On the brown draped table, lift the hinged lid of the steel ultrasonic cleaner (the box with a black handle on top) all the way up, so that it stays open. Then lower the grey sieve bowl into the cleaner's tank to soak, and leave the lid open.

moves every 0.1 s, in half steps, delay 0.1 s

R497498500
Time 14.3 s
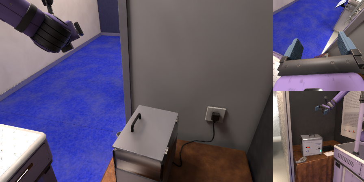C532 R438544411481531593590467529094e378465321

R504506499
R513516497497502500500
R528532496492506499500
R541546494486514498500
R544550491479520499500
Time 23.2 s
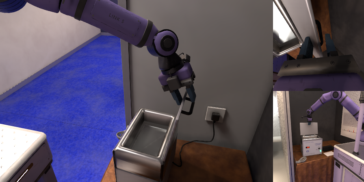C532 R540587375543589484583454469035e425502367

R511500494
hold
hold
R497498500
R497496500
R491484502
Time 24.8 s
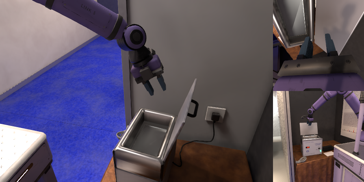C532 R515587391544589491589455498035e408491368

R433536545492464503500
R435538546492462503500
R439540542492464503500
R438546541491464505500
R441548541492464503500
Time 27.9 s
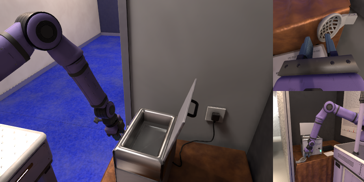C532 R476676429528595516521478595035e425534394

R508526504
R505520503
R501508502
hold
hold
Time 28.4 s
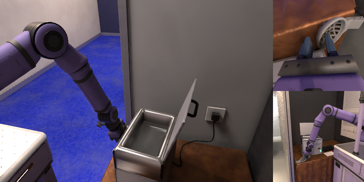C532 R478682430528595516521478595035e428542395

R499498498500500497465
hold
R497498500500500500500
hold
hold
hold
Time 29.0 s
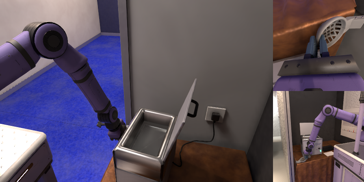C532 R478682430528595516521478595010e428542395

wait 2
R499482498
R499466498
R497446500
R497436500
R498442501
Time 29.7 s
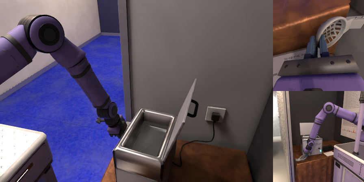C532 R478674430528595516521478595010e427536393

R499458498
R499478498
hold
hold
R499482498e504486489
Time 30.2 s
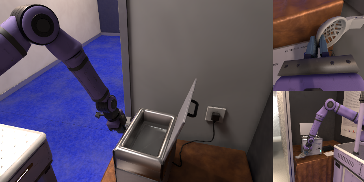C532 R478667430528595516521478595010e426529390

R498464497
R497438492
R494418489501502502500
R496402488501504504500
R498394484501506504500
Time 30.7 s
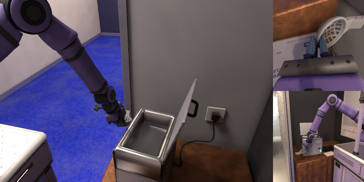C532 R478650427527595516522478595010e424515381

R500392480500506503500
R505394474500506503500
R510400467501506504500
R517404456502506503500
R525414445502506503500e506450417
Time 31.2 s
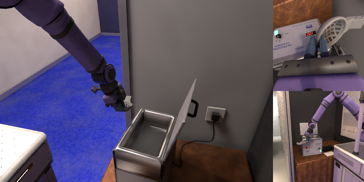C532 R480626421526595515527478594010e422500367

R534428436501504504500
R542452427501504504500
R550470421502506503500
R555486414501506502500
R556494413500506503500
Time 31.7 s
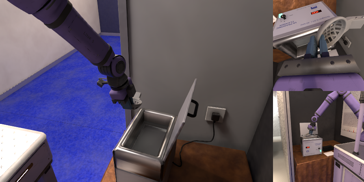C532 R493611400524596515533478592010e427490343

R556504413500504503500
R555514414501504502500
R544530430
R532546450
R516562472
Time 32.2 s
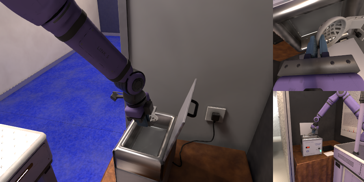C532 R505616381522596515536478591010e435493333

R506568488
R500562497
R499550498
R497542500
R497538500
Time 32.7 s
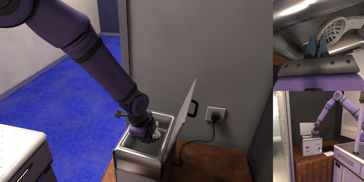C532 R507633378522596515536478591010e443502335

R497534500
R497526500
R497514500
hold
R499498498
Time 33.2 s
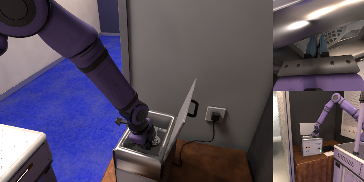C532 R507640379522596515536478591010e447507338

hold
hold
hold
R498498501500500500514
hold
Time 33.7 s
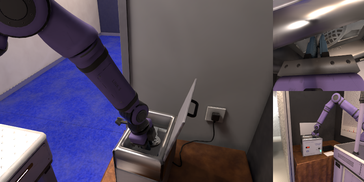C532 R507640378522596515536478591010e447507338

hold
hold
R497492500
R496482498
R496466498
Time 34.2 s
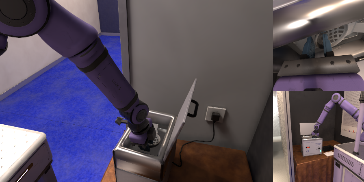C532 R507639379522596515536478591024e447507338

R495448497
R489430499500500500540
R481414502500500500540e458448472
R469408509500500500540e447444475
R454410516500500500540
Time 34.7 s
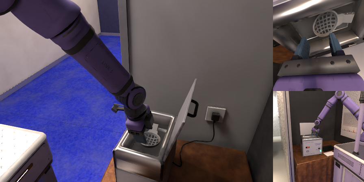C532 R504622378523596515536478591064e439497333

R445422520
R443432522
R451446518
R464462513
R479478506
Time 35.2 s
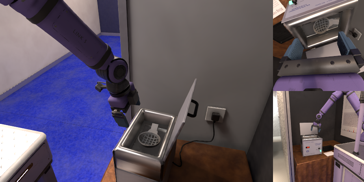C532 R490604383523596515536478591094e421483331

R490490503
hold
hold
hold
hold
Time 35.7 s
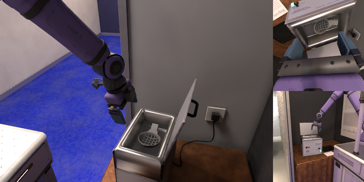C532 R489603384523596515536478591094e420482331

hold
hold
hold
hold
hold
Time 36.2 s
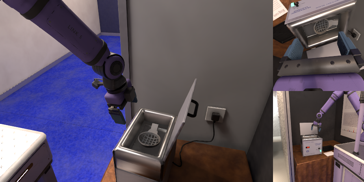C532 R489603384523596515536478591094e420482331

hold
hold
hold
hold
hold
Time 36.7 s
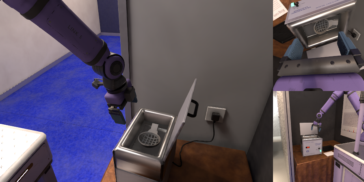C532 R489603384523596515536478591094e420482331

hold
hold
hold
hold
hold
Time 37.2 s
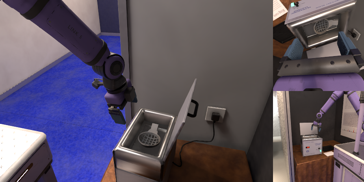C532 R489603384523596515536478591094e420482331

done
